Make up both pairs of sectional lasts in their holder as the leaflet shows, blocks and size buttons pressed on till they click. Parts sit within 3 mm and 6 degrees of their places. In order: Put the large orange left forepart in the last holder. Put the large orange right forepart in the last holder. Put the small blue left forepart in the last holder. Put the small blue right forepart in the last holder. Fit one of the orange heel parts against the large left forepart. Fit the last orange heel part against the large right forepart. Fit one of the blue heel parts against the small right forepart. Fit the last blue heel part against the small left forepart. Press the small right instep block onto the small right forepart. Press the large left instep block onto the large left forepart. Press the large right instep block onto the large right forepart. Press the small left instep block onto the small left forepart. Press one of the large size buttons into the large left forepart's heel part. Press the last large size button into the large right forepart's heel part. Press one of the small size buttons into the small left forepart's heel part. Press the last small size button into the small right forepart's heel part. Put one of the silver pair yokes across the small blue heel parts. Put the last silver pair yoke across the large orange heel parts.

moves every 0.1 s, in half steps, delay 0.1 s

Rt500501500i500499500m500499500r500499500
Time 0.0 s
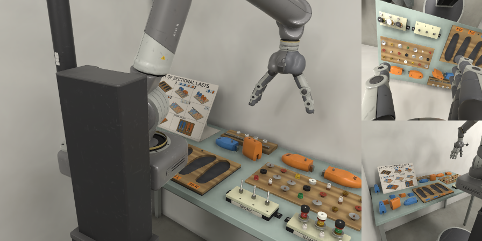C523 R583589499500600500415500552152t500408676i530590678m500590678r470590678e500487457

R507504505500504500500t500509500i500491500m500491500r500491500
R518508516500512500500t500512500i500488500m500488500r500488500
R534530532500530500500t500511499i500489499m500489499r500489499
R548558546500550500500t500508499i500490499m500490499r500490499
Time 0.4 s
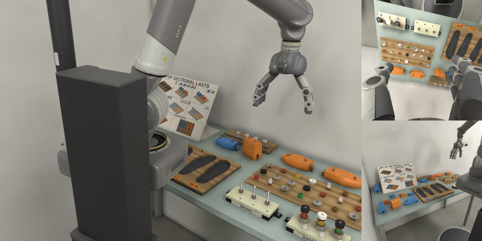C523 R587592503500600500422500562135t500419676i530578678m500578678r470578678e506489457

R558578556500562500500t500507500i500489500m500489500r500489500
R563586559500570500500t500506500i500488500m500488500r500488500
R565590561500572497500t500507500i500488500m500488500r500488500
R564590564500572497500t500507499i500488500m500488500r500488500
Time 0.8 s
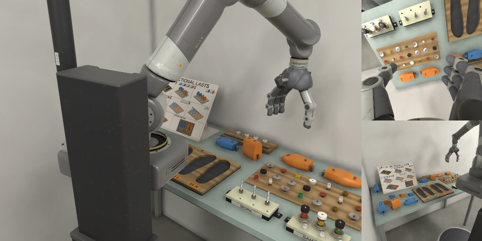C523 R600610516499600499463500593114t500427676i530564678m500564678r470564678e528500464

R564588564500570497500t500508499i500495500m500495500r500495500
R566590562502570496500t500509499i500495500m500495500r500495500
R565592561502572496500t500510500
R562592560500570497500t500503500i500498500m500498500r500498500
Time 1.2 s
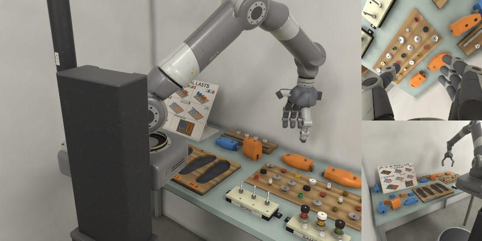C523 R615631529499600499517501598097t500436676i530557678m500557678r470557678e544517478

R562592560500568497500t500516501i500490500m500490500r500490500
R562596558502566496500t500504500i500499500m500499500r500499500
R552590548502556496500t500504500i500498500m500498500r500498500
R536574535503536497500t500498500i500504500m500504500r500504500
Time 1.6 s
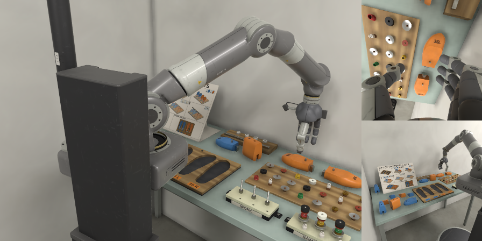C523 R627651541499600499562501579085t500444676i530553678m500553678r470553678e554540492

R522554521503518497500t500499500
R511532507i500502500m500502500r500502500
R504516502
hold
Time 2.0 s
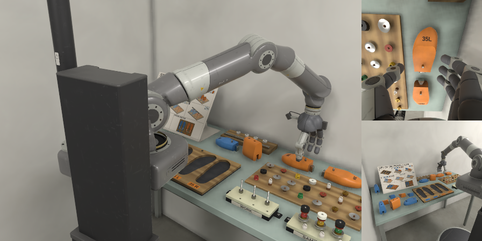C523 R630660544500600500568500573088t500443676i530555678m500555678r470555678e556548495

hold
hold
hold
hold
R500502510t500502500i500499500m500499500r500499500
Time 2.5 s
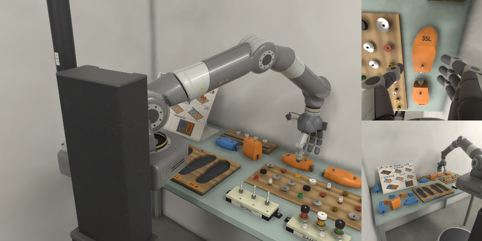C523 R631660544500600500568500574088t500443676i530555678m500555678r470555678e556548495

R501506514t500512499i500494500m500494500r500494500
R502520512t500504500i500498500m500498500r500498500e507522505
R500532503t500514499i500491500m500491500r500491500e510524500
R502534499t500496500i500501500m500501500r500501500
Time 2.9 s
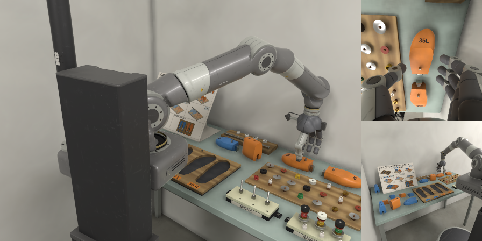C523 R631663547500600500568500574079t500449676i530551678m500551678r470551678e557552496

R502530499
R498524501
R497518500t500505500i500495500m500495500r500495500
R497510497t500512500i500488500m500488500r500488500
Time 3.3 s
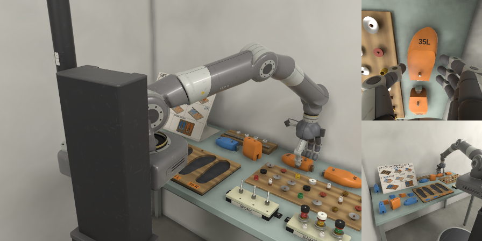C523 R631669547500600500568500574081t500447676i530552678m500552678r470552678e558555497

R496504495t500512500i500488500m500488500r500488500
R497498497t500511500i500489500m500489500r500489500
R497498497t500515497i500492499m500495499r500495499
Rt500532490i500483496m500486497r500488497
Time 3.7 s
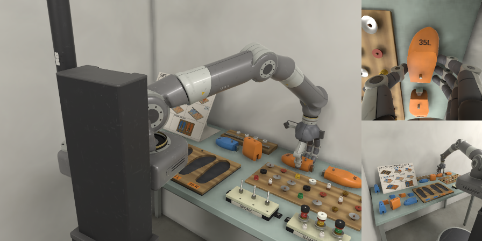C523 R630670546500600500568500574063t500455676i530543679m500541678r470539678e558555496

Rt500546482i500475494m500478494r500481495
Rt500544483
Rt500546482i500470493m500473493r500476494
hold
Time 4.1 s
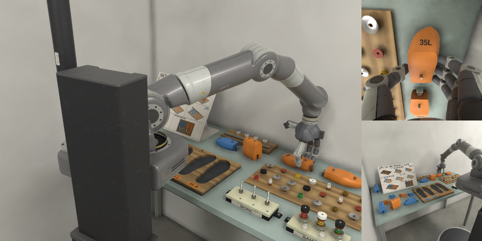C523 R630670546500600500568500574060t500458675i530544678m500542678r470539678e558554496

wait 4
R497470500
R493440501
R473414501500506500500
R447406502500516500500
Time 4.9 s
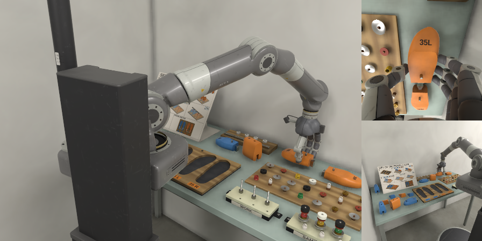C523 R627659546500600500569500572060t500458675i530544678m500542678r470539678e555545495

R423414501500528500500
R403432501498538501500
R390452501498544501500
R386466502500548503500
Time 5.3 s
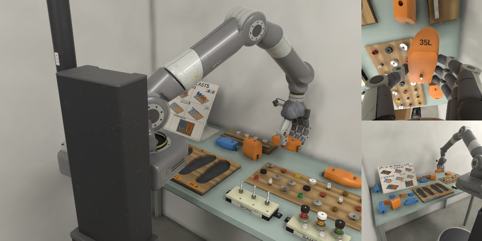C523 R607644546501600500586499551060t500458675i530544678m500542678r470539678e542522494

R382478500500550503500
R382486500500550503500e436440500
R380494502500548503500e437448502
R382496503500548500500e434454504
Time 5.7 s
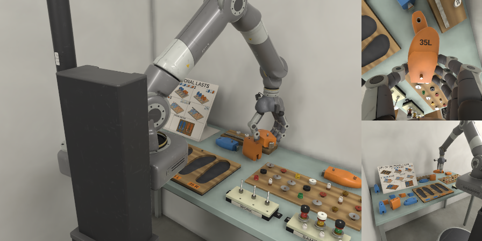C523 R581641546500600500599499515060t500458675i530544678m500542678r470539678e526508494

R382498503500550500500e433460506
R380498502500550503500
R382502500500548503500
R383506502500548500500
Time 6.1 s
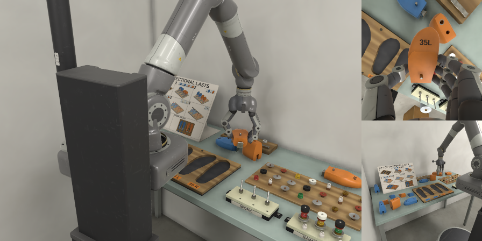C523 R555641547501600500597499477060t500458675i530544678m500542678r470539678e511499495

R382510503500550500500
R383516502500550503500
R389528500500546503500
R400540501500542500500
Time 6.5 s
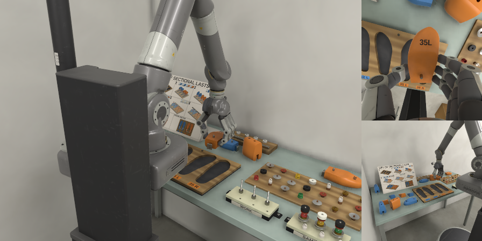C523 R529646547500600500582500442060t500458675i530544678m500542678r470539678e498496499

R430546503500526500500
R462546500
R487534500
R497518500
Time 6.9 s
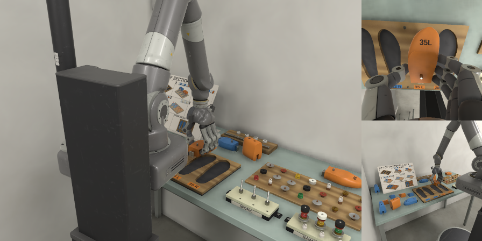C523 R518655547500600499574499433060t500458675i530544678m500542678r470539678e496499506

R499506498
hold
hold
hold
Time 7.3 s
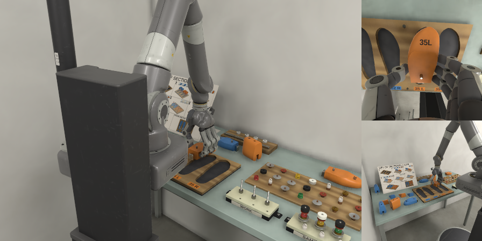C523 R518656547500600500575500433060t500458675i530544678m500542678r470539678e496500507

hold
R501500504500502497500
R501508507
R499524506500502497500
R500536503
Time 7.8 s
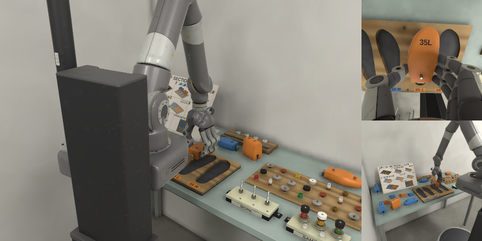C523 R518658548501600500574499433060t500458675i530544678m500542678r470539678e496501510

R500538500
R502532499
R500522500
R500516500t500535489i500477495m500479495r500482496
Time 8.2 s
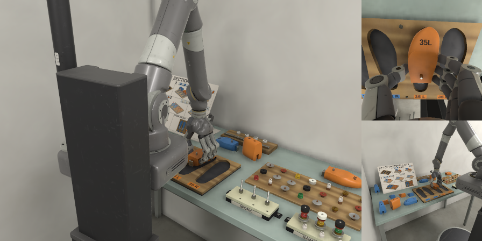C523 R518666548502600499574498432060t500458675i530544678m500542678r470539678e498506516

R501510502t500512498i500492499m500493499r500494499
R501506502t500501500i500500501m500499500r500499500
R500502500t500501500i500499500m500499500r500499500
Ri500499500m500499500r500499500
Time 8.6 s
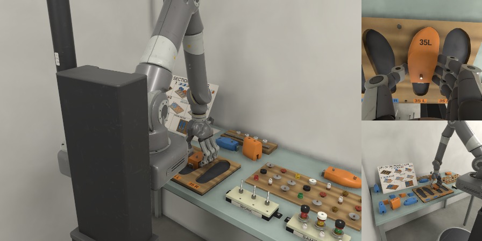C523 R518669549502600500574498432063t500456675i530545679m500543678r470540678e499508517

Rt500504500i500497499m500498500r500498500
Rt500511499i500494499m500494499r500495500
Rt500517497i500491499m500491499r500492499
Rt500518496i500490498m500490498r500491498
Rt500515497i500491499m500491499
R502502499t500512498i500493499m500493499r500493499
Rt500510498i500494499m500494499r500495499
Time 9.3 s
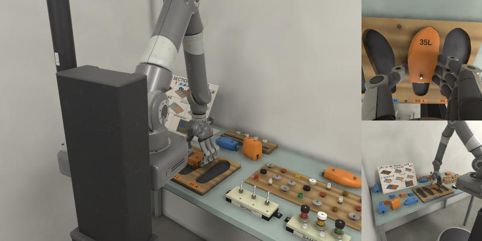C523 R518669548502600500574498432062t500457676i530545678m500542678r470540678e499508517

Rt500509498i500495499
Rt500508499m500495500
Rt500509499
Rt500505500i500497500m500497500r500498500
R500500500t500501500i500500501m500500499r500500501
R498484501t500499500i500502500m500502500r500502500
R500456503t500497500i500503500m500503500r500503500
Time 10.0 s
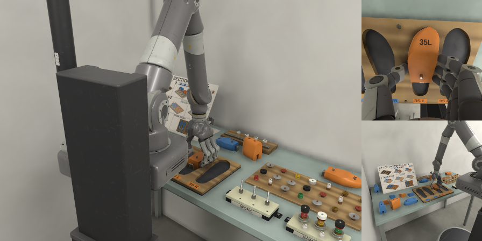C523 R518667548502600500574498432064t500456676i530546679m500544678r470541678e498507516

R508430519500512500500t500499499i500501499m500501500r500501499e482462458
R518414542500532500500t500494500i500505500m500505500r500507500
R530422566500550503500t500493500i500504500m500506500r500508500
R535442585500564503500i500503500m500505500
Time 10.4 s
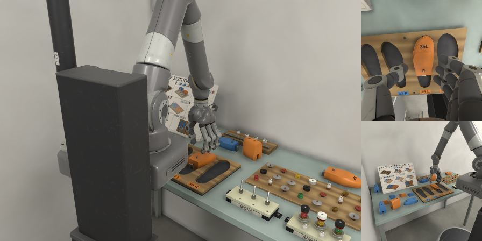C523 R522650557502600500557499418073t500451676i530550678m500548678r470547678e493500509

R539460592500572503500
R539472592501572502500
R532478577500560500500
R524484558500542500500
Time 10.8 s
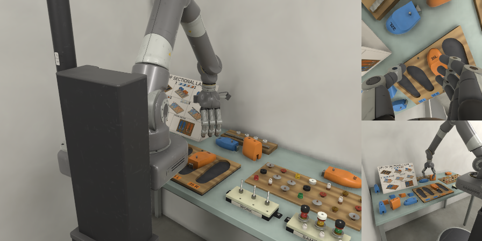C523 R530643576500600499508499400079t500448676i530551678m500550678r470550678e491505518

R516490536502524499500
hold
hold
hold
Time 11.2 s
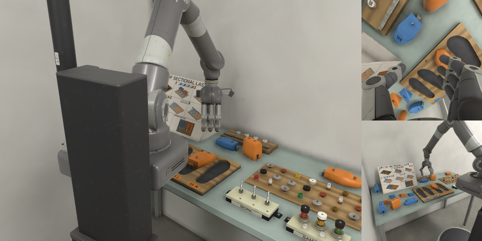C523 R532642581500600499497499400079t500448676i530551678m500550678r470550678e490507520

R500500500
B499500496
B496500485
B491500469
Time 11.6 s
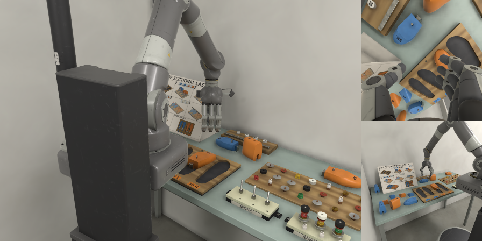C523 R534642579500600500496500400079t500448676i530551678m500550678r470550678e491507519

R503498497501502502500 B486501455
B483501443
B481501436
R501500499 B480501432
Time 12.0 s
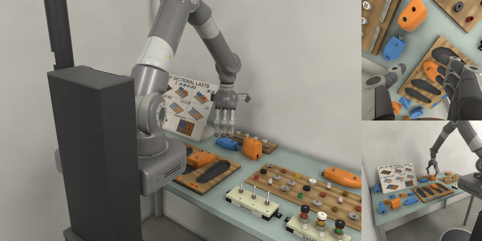C523 R552642560500600500478500402079t500448676i530551678m500550678r470550678e499507507

B480501432
B481501436
B484501445
B487501456
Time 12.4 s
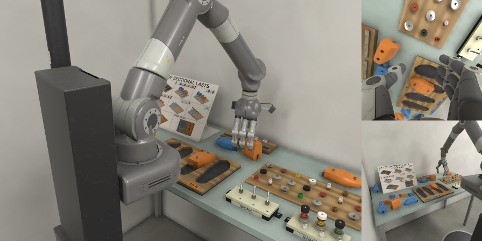C523 R567642533500600500459500409079t500448676i530551678m500550678r470550678e506507493

R498500503 B491500470
B496500486
R498500504 B503500491
R498502504 B512500479
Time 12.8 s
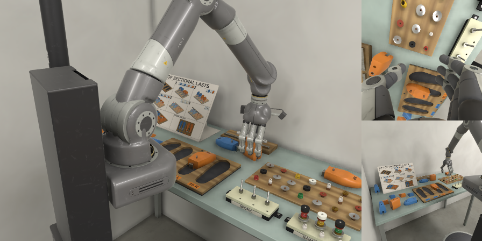C523 R571641525500600500454500411079t500448676i530551678m500550678r470550678e508507488

R503502499 B521500461
B528499447
R505502498 B531499441
B530499443
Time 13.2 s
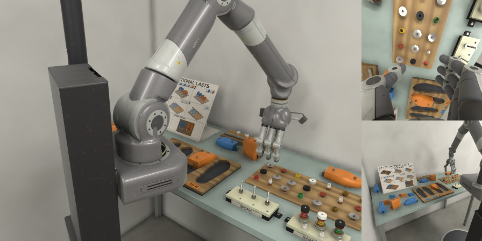C523 R594642512500600500441500419079t500448676i530551678m500550678r470550678e525507485

B526499451
B519499464
B509500483
R495498503
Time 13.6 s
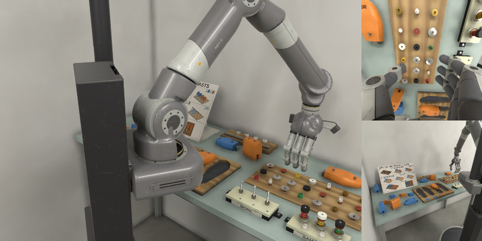C523 R610642500499600500433500426079t500448676i530551678m500550678r470550678e538507480

hold
hold
hold
hold
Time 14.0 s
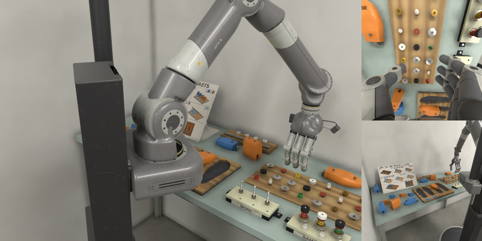C523 R609642501500600500433500426079t500448676i530551678m500550678r470550678e538507481

R498498500
hold
hold
R519496508
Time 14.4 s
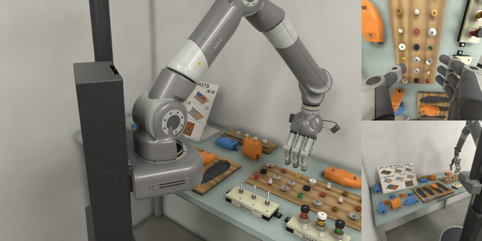C523 R609642501500600500433500426079t500448676i530551678m500550678r470550678e538507481

R543492520
R575506533
R600522543
R609530549
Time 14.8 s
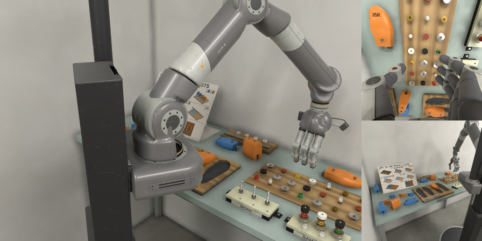C523 R624643508499600500433499426079t500448676i530551678m500550678r470550678e547517486

R607530549
R594530542
R581530536
R573532532
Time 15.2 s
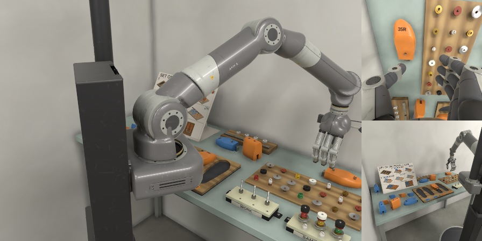C523 R645650517499600500433499426079t500448676i530551678m500550678r470550678e560539490

R562538528501498496500
R547542521
R526534511
R510522502
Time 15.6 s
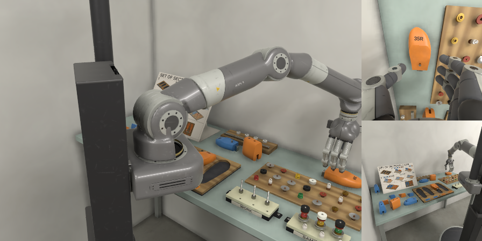C523 R655658522499600499433499425079t500448676i530551678m500550678r470550678e567558491

R502508500
hold
hold
hold
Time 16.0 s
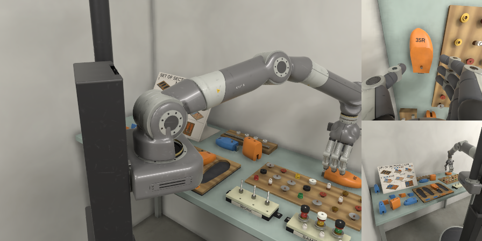C523 R656659522500600500433500425079t500448676i530551678m500550678r470550678e567558491

hold
R500518500t500501500i500498500m500499500r500499500
R500538500
R500544500
R502536500t500504500i500496500m500496500r500496500
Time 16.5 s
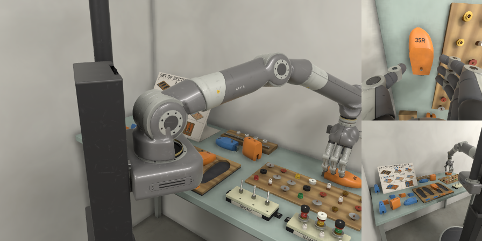C523 R656664522500600500433500425078t500448676i530550678m500550678r470550678e568562491

R500528500t500512500i500488500m500488500r500488500
R500520500t500512500i500488500m500488500r500488500
Rt500502500i500499500m500499500r500499500
Rt500512498i500494499m500495499r500497499
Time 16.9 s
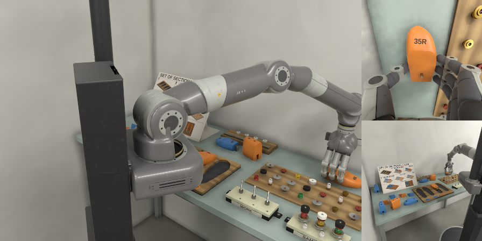C523 R656670522500600500433500425063t500455676i530542678m500542678r470540678e569565491

Rt500530492i500485497m500486497r500488497
Rt500545483i500475494m500476494r500477494
Rt500544483i500474494m500475494r500477495
Rt500545482i500471493m500473493r500475494
R500496500
R498472500
